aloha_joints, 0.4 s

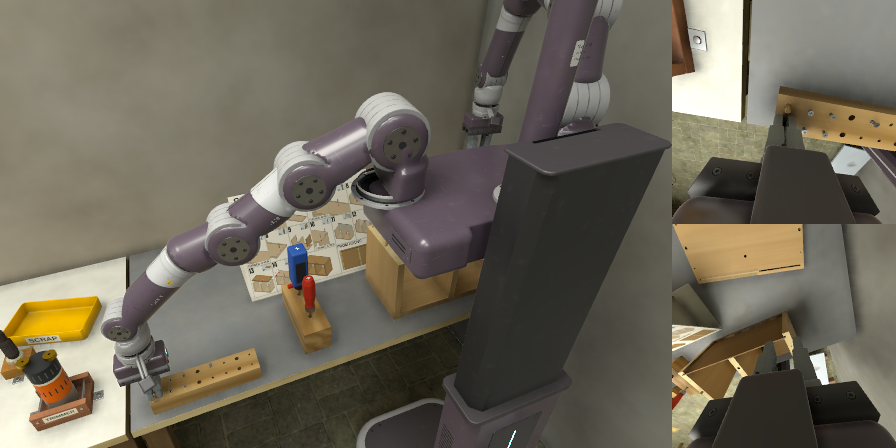R joints 14 14 49 94 0 22 -3, 381 -269 1123, -1 0 -100, -20 -98 0, 26. L joints 82 113 1 18 0 48 -80, 134 686 853, 0 0 -100, 3 -100 0, 6. Torso joints 968. Base. Camera -510 503 1659, 77 -29 -57, -36 -93 -2
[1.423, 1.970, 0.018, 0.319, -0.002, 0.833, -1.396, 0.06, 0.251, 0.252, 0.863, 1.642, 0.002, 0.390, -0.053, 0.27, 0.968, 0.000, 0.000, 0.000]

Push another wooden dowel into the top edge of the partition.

[1.422, 1.894, 0.030, 0.450, -0.002, 0.764, -1.395, 0.00, 0.251, 0.254, 0.864, 1.641, 0.002, 0.388, -0.053, 0.27, 0.969, 0.000, 0.000, 0.000]
